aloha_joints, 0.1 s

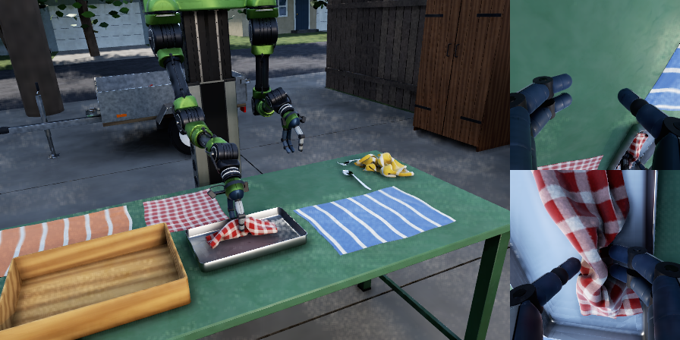R joints -5 30 60 -11 -37 -165, 767 -178 40, 24 0 -97, -97 8 -24, 30, tips 0 -24 146, 12 23 147, -12 23 147. L joints -12 -21 135 -21 -57 -154, 449 189 133, 34 0 -94, 92 20 34, 49, tips 0 34 145, 12 -33 147, -12 -33 147. Torso joints 638. Base. Camera 1787 -504 673, -86 33 -39, 38 93 -5
[-0.202, -0.365, 2.353, -0.360, -1.002, -2.684, 0.39, 0.000, 0.034, 0.145, 0.012, -0.033, 0.147, -0.012, -0.033, 0.147, -0.085, 0.532, 1.049, -0.194, -0.653, -2.875, 0.24, 0.000, -0.024, 0.146, 0.012, 0.023, 0.147, -0.012, 0.023, 0.147, 0.638, 0.000, 0.000, 0.000]

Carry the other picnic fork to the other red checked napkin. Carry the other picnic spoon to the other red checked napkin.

[-0.202, -0.365, 2.353, -0.360, -1.002, -2.685, 0.39, 0.000, 0.033, 0.145, 0.012, -0.033, 0.147, -0.012, -0.033, 0.147, -0.085, 0.535, 1.043, -0.194, -0.651, -2.875, 0.25, 0.000, -0.025, 0.146, 0.012, 0.024, 0.146, -0.012, 0.024, 0.147, 0.638, 0.000, 0.000, 0.000]
